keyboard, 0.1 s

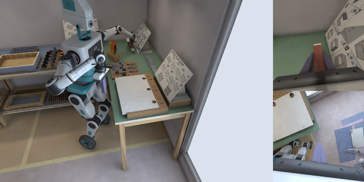R -212 749 895, 0 100 0, -32 0 -95, 0. L -79 1006 2212, -17 66 73, 97 -2 24, 38. Base. Camera 1028, 1 64 77, 100 -1 0

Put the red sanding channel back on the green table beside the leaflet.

L> a1 f1 x10
